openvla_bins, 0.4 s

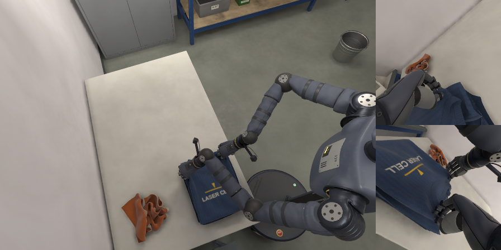R 210 172 1267, 0 34 94, -94 31 -12, 0, tips 17 48 120, 25 59 126, 4 56 124, -12 53 122, -28 55 109. L -8 251 1236, 4 43 90, 94 -32 11, 0, tips 16 -44 122, 20 -60 126, 4 -58 125, -13 -53 122, -28 -54 110. Base. Camera 2113, -4 -43 -90

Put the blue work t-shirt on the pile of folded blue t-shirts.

128 128 127 128 128 128 0 128 128 128 128 128 128 128 128 128 128 127 128 128 127 128 127 127 126 128 128 128 0 128 127 128 129 129 128 128 128 128 128 129 128 128 129 128 128 128 128
